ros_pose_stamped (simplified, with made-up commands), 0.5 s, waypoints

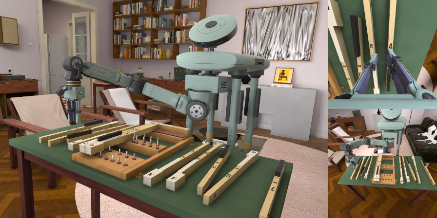R 733 -332 975, -1 1 -100, 18 -98 -2, 24. Base. Camera 1246 670 1229, -73 -66 -18, -67 74 4
pose: {position: {x: 0.7326, y: -0.3320, z: 0.9751}, orientation: {x: -0.996, y: -0.091, z: 0.006, w: 0.007}}
gripper: {position: 0.0243}
base: {forward: 0.0000, left: 0.0000, turn_left: 0.000}

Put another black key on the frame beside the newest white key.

pose: {position: {x: 0.7442, y: -0.3561, z: 0.9476}, orientation: {x: -0.996, y: -0.092, z: 0.003, w: 0.001}}
